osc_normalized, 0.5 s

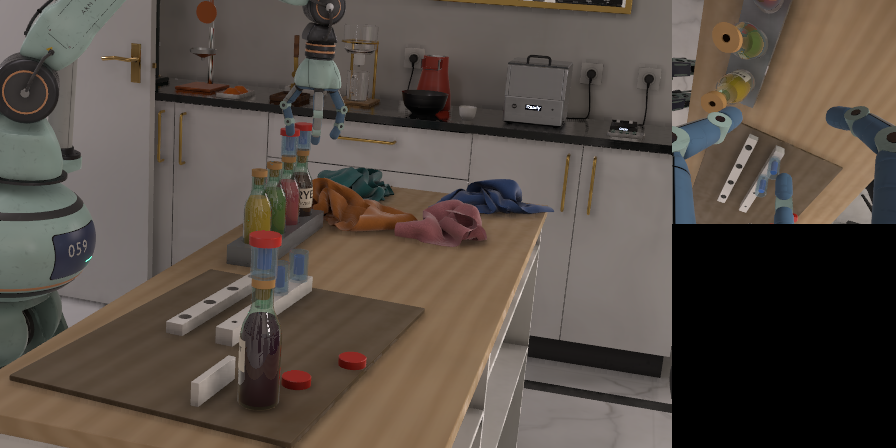R 468 279 271, -2 -1 -100, 99 -13 -2, 84, tips 0 -50 146, 44 25 146, -44 25 146. Base. Camera 1070 -1635 604, -26 93 -25, 96 29 6

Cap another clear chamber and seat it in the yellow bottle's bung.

[0.000, 0.000, 0.000, 0.000, 0.000, 0.000, -0.19, 0.000, 0.000, 0.000, 0.000, 0.000, 0.000, 0.000, 0.000, 0.000, 0.008, -0.355, 0.010]
